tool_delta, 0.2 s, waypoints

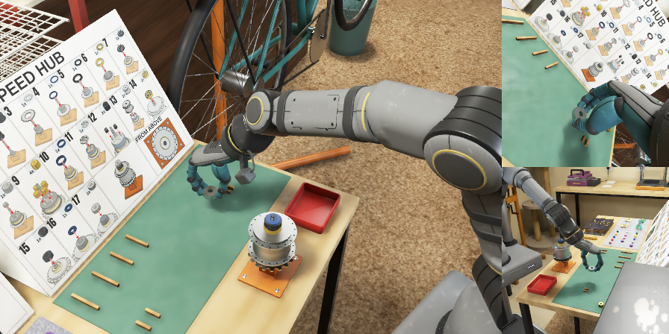R -66 662 659, 1 100 0, -91 1 41, 19, tips 12 23 104, 20 54 105, 5 55 106. Camera 722, 0 68 74, 100 -1 0

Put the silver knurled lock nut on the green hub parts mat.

R492516536499500500485t501513496i499494498m500494498
